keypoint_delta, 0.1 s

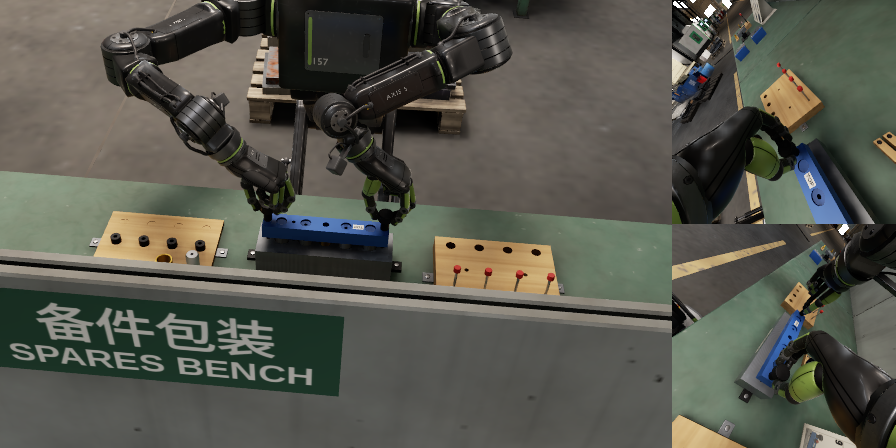R -91 929 1052, 0 100 0, 100 0 -1, 21, tips 15 29 124, 24 65 126, 6 66 125, -10 40 66, -22 39 59. L 129 930 1036, 0 100 0, -99 0 15, 20, tips 16 -29 124, 24 -64 125, 6 -64 125, -10 -40 65, -22 -39 59. Base. Camera 1869, 3 68 73, 100 -4 0

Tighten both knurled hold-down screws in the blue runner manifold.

R500500501516500509479500490t503526490i498485495m499486494r500500497l501500497 L499499500520500506482500494t502472489i498514495m500513494r500500497l501500498 B500500500
